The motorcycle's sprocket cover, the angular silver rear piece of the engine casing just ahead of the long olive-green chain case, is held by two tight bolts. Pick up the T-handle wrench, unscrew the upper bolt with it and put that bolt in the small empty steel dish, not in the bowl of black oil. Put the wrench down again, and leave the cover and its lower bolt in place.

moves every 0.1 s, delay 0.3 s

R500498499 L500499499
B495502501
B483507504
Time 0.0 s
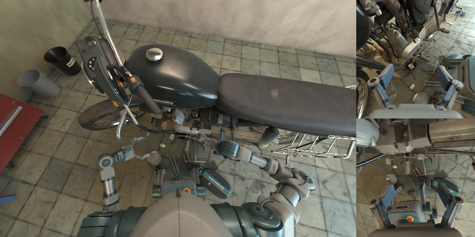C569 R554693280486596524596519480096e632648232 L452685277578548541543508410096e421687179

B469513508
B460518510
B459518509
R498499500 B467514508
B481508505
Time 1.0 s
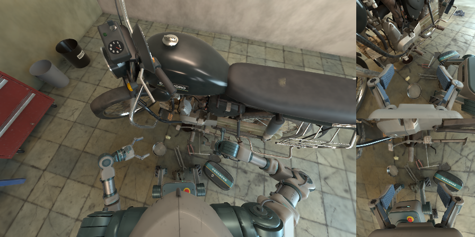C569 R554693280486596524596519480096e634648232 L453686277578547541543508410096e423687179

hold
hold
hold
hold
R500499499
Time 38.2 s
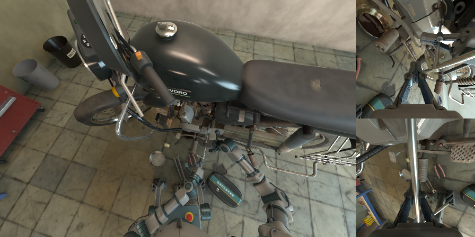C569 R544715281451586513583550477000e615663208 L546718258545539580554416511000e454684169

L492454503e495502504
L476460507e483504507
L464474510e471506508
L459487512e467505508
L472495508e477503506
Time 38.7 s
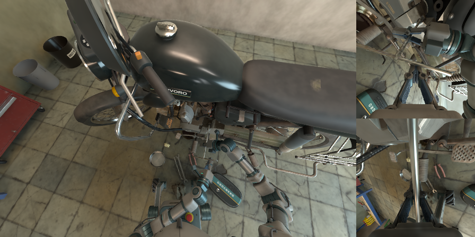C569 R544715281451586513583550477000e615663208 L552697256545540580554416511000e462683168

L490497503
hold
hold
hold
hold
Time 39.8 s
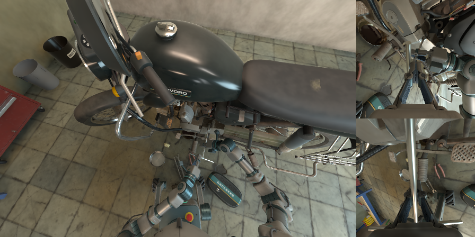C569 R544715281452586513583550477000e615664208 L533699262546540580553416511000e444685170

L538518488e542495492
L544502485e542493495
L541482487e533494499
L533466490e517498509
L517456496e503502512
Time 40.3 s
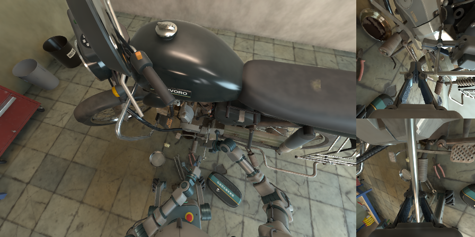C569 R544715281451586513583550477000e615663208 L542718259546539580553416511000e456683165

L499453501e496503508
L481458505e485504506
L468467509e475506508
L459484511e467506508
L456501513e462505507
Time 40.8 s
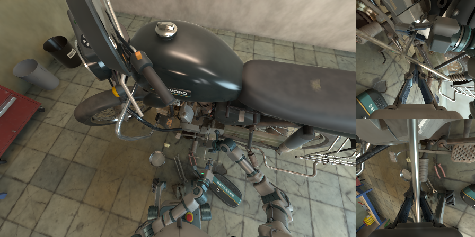C569 R544715281451586513583550477000e615663208 L554701255545540580554416511000e463682166

L461519511e466503504
L472533507e476501500
L489542502e495499495
L505544497e514498491
L522536492e531497489
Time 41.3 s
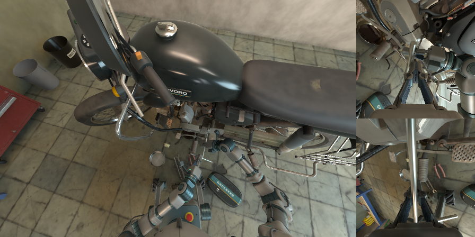C569 R544715281452587513583550477000e615664208 L534697261546540579553416511000e446685169

L535525488e542495490
L542507486e543493493
L544489486e534494501
L536471489e519498509
L523459493e506502514
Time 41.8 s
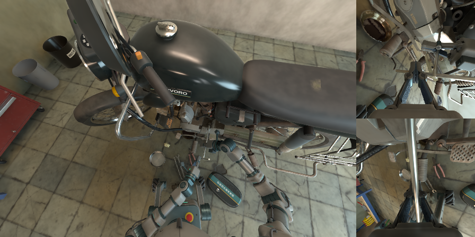C569 R544715281452586513583550477000e615663208 L540718260546539580553416511000e455683164

L506454499e494505517
L489455503e486505513
L473463507e478505509
L462476511e469506509
L457495512e463505508
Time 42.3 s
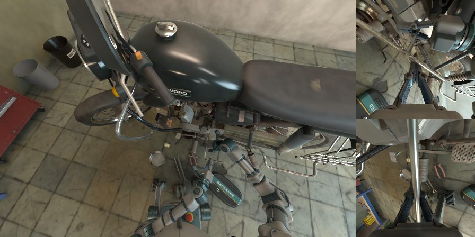C569 R544715281451586513583550477000e615663208 L554703255545540580554416511000e462683167

L458512512
L468528509
L481539504
L499544498
L515541494e524499491
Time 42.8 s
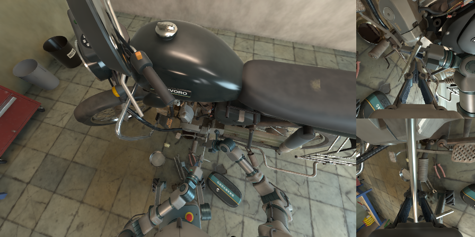C569 R544715281452586513583550477000e615664208 L535696260546540579553416511000e445685171

L531530489e536497492
L541515486e543495493
L544495485e540494495
L540478488e531495500
L528464492e513499510
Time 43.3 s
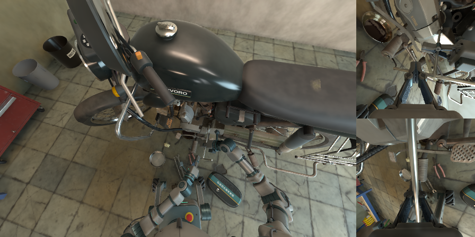C569 R544715281452587513583550477000e615663208 L538717260546539580553416511000e451684166

L513454496e502502512
L494453501e492503508
L479459506e483505507
L465471510e473506508
L457487512e465506508
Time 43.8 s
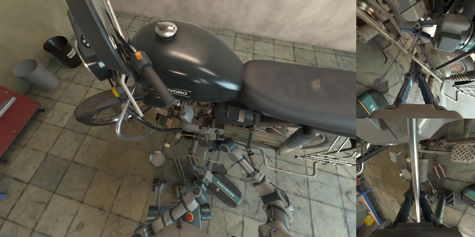C569 R544715282451586513583551477000e615663208 L555705255545540580554416511000e463682167

L457506512e463504507
L463523510e467501503
L477536506e481499498
L492543501e499499494
L510542495e518499491
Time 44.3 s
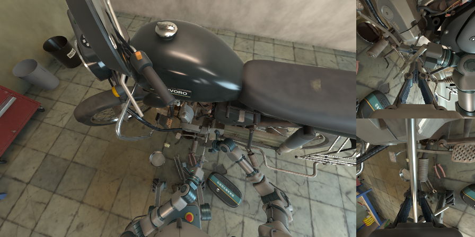C569 R544715281452587513583550477000e615664208 L537695259546540579553416511000e447685169

L525535491500499500500e534497490
L537520488e542495491
L544504485
L542484486
L534467490e517498509
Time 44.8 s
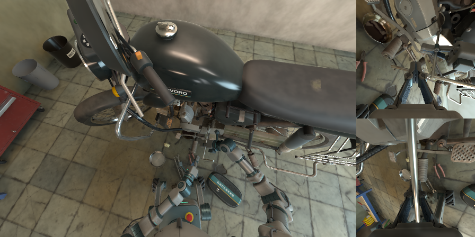C569 R544715281452587513584550477000e615663208 L536716260545539580553416511000e450684165

L518456495e502502514
L502453500500501500500
L484457504
L469465509
L460482512
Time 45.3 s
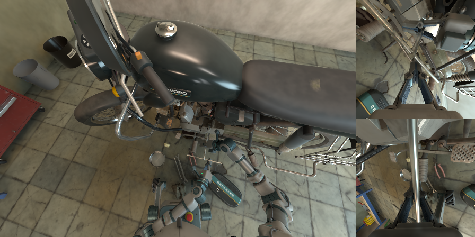C569 R544715282451586513583551477000e615663208 L554707255545539580553416511000e464682165

L456499512e461506510
L460517511e463504507
L470531508e474501501
L486541503
L502544498
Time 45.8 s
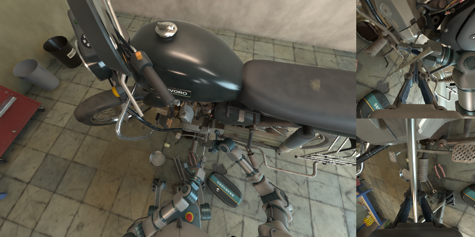C569 R544715282452586513583550477000e615664208 L538695259545540580554416511000e450684168

L521537492
L534527488
L542509486e543494493
L544492486e533495503
L537474489e518499511
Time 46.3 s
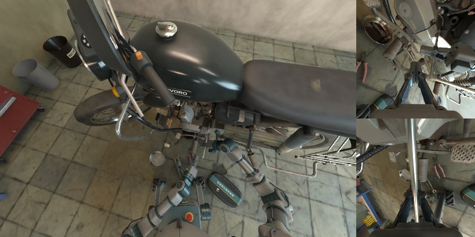C569 R544715281452586513583550477000e615663208 L535715260546539580553416511000e450684164

L526464492e506502518
L514474496e501503515
L504489499
hold
hold
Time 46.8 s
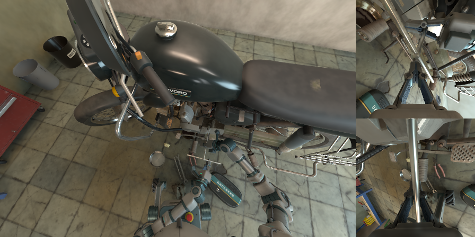C569 R544715281451586513583551477000e615663208 L554710254545539580554416511000e463682166

hold
hold
hold
L500498501
hold
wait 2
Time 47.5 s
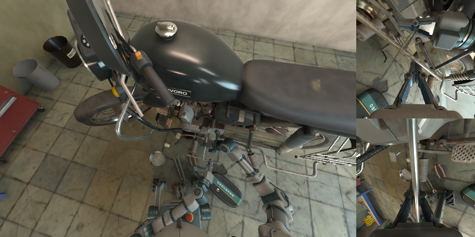C569 R544715281451586513583550477000e615663208 L556707254545539580553416511000e463682167

L493478501
L485460504
L473462507e480505507
L463475510e469506510
L458493512e464505509
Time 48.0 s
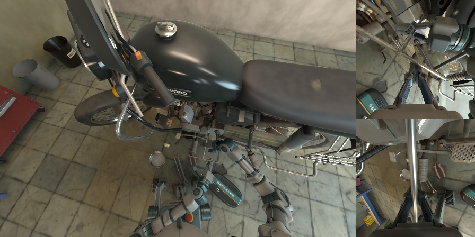C569 R544715281451586513583550477000e615663208 L554701255545539580553416511000e462682167

L458510511
L466527508
L479539505
L497544500
L514541494e522499492
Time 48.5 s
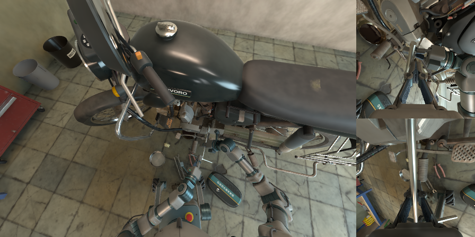C569 R544715281452587513583550477000e615664208 L534697260546540580553416511000e446685170

L530530490e535497492
L539516488e542495493
L542497486e540494495
L540480487e528496504
L528465492e513500511
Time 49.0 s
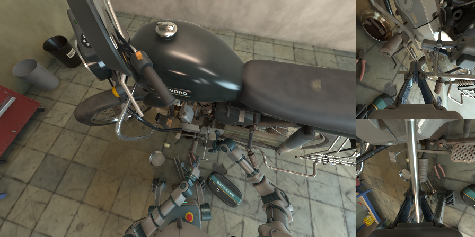C569 R544715281452586513583550477000e615664208 L540718259546539580553416511000e451684165

L514456496e504501508
L496455501e495502505
L480459505e485504506
L466471509
L459485511
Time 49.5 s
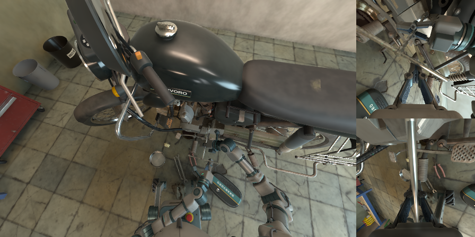C569 R544715281451586513583550477000e615663208 L555703254545539580553416511000e463682166

L465496510
L475504507
L483507505
L489504501
L492496491
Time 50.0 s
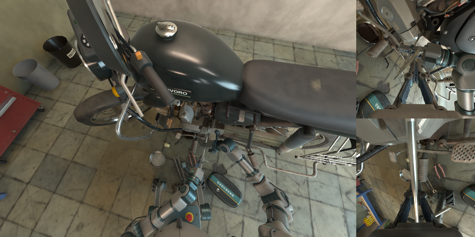C569 R544715281452586513583550477000e615663208 L537694259546540580554416511000e450684168

L493488482501500500540
L492485482502502503540
L492486487504504506540
L492487494507506509532e482501512
L491488500510508512500
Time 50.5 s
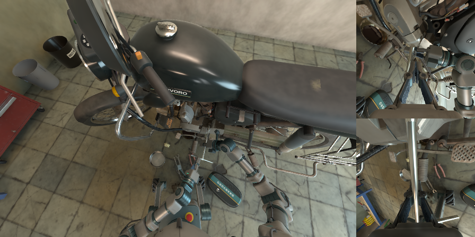C569 R544715281451586513583550477000e615663208 L532693255546539580554416510005e444684165

L491489502510509513500
L491488501509509512500
L491488501510508512500
L492489501509508512500
L495493501505505508500
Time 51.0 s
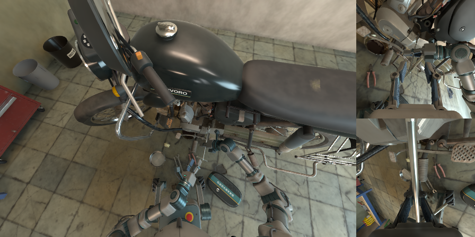C569 R544715281451586513583550477000e615664208 L527687253548537579570429491044e434684170

L498497500
hold
hold
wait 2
L500499498
hold
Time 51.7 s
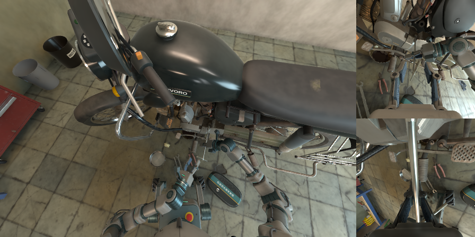C569 R544715281451586513583550477000e615664208 L524684254550537578578442477044e427684177

hold
hold
L505497501504503505500
L511495503508505510500
L514497507507505510500
L514501510505504508500
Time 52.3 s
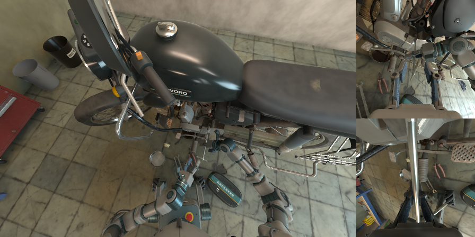C569 R544715282451586513583550477000e615664208 L525684254550537578578443477044e427684177

L513504515
L512506516501501501460
L507503510500500500460
L501500503500500499460
L499498500500500499472
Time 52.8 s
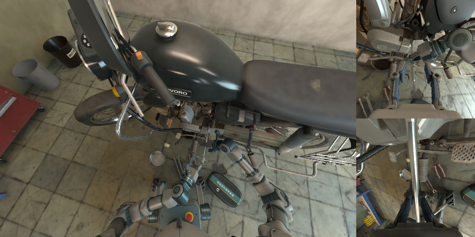C569 R544715281451586513583550477000e615664208 L533685260550536579584457466044e433685186

hold
hold
L499499499499500499500
L495501500496497493500
L490504501492494487500e495500490
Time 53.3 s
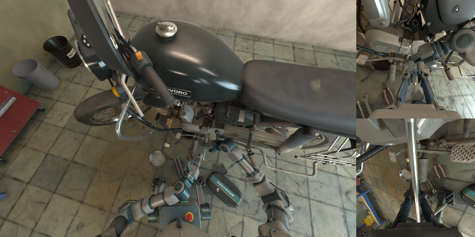C569 R544715281451586513583550477000e615663208 L533686262550536579584457466007e435685188

L488506501490493485500
L488507501490493485500
L489508501490493485500
L490508501490493485500
L490509501490493485500
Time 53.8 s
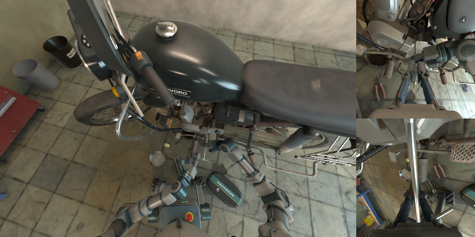C569 R544715281451586513583550477000e615663208 L529688263551536579576439478007e433685183

L491510501490492485500
L492510501490492485500
L493509501491493486500
L495505500494496491500
hold
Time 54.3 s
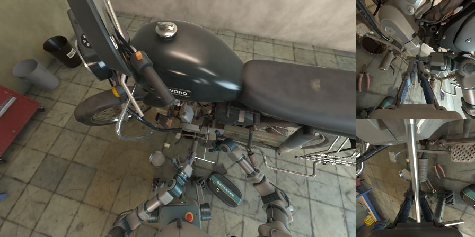C569 R544715281451586513583550477000e615663208 L524694264551536578558418500007e433684174

hold
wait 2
R499498500500500500528
hold
R499498500
hold
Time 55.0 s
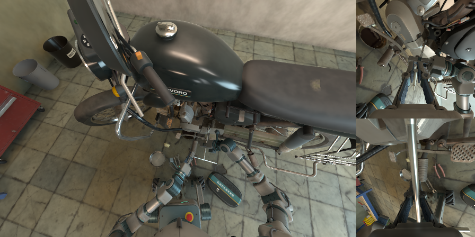C569 R544715281451586513583550477000e615663208 L523696264551536578549413508007e433684171

hold
hold
R500497498501500499500
R502493494506503496500
R504488490510506493500
R504485488512507491500e506501479
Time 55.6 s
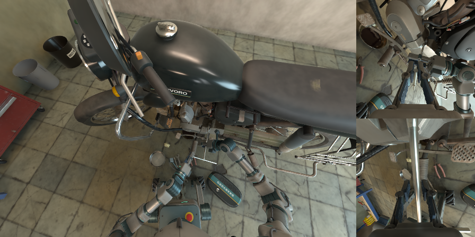C569 R544715282451586513583550477028e615663208 L523696264551536578549413509007e434684171

R504485487513508491500
R504485487513508491500
R504485488512507492500
R502490493507504495500
hold
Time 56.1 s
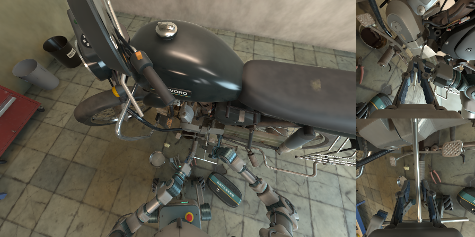C569 R546709276465587533587544477028e619663199 L523696264551536578549413509007e434684170

hold
R500499500500500500472
hold
hold
hold
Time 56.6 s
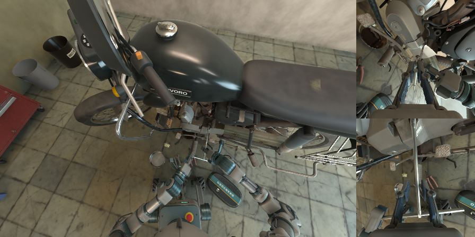C569 R547705273474585545589540476028e619663194 L523696264551536578549413509007e434684171

L501499499
hold
hold
hold
L501499499500499499533
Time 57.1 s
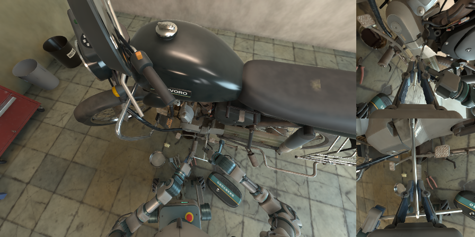C569 R548706273474585545589539477009e619663194 L523696264551536578549413508007e433684171

R498497500
R499497502 L497497498
R501497504 L491493496
R501497504 L483489492
R501498503 L476485490
R501499503502500499500 L471485490
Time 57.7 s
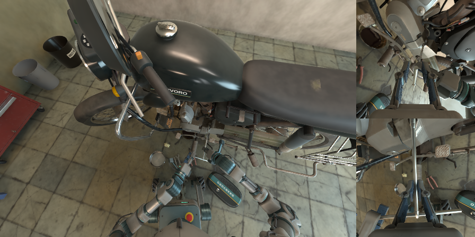C569 R547706274474585545588540476008e619663194 L523696264551536578548413509039e433684170

R501500503503500499500 L468488492
R501502503504500499500 L466494499501500500500e461488506
R501504503506500498500 L466499505e457486516
R501505503507500498500 L479500505
R501505503507500498500 L493499501500500500500
